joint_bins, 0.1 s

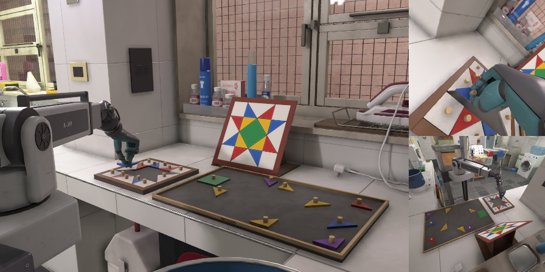R joints -22 86 78 -22 -55 38, 679 206 927, 1 0 -100, 99 -15 1, 5, tips 15 39 122, 24 62 122, 7 56 123, -9 30 72, -17 31 63. Torso joints 665. Base. Camera -388 -659 1307, 87 44 -21, 44 -90 -3

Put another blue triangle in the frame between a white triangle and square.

127 128 129 127 128 129 0 128 128 128 128 128 128 128 128 128 128 128 128 128 128 128 128 128 128 128
